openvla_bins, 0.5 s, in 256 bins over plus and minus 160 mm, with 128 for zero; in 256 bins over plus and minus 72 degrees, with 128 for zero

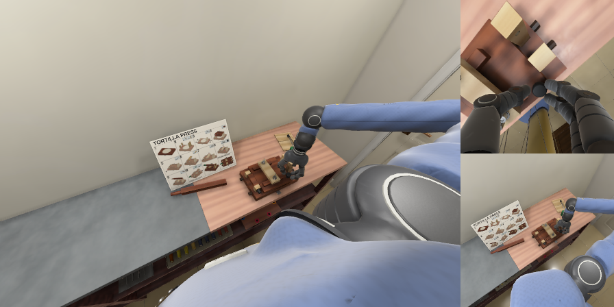R 325 110 855, 1 66 75, 92 28 -26, 25, tips 0 -24 177, 15 23 178, -15 25 178. Base. Head -30 49. Camera 1700, 0 -66 -75

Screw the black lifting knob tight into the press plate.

129 129 127 127 85 80 18 128 132 128 128 119 128 128 123 128 128 128 128 128 128
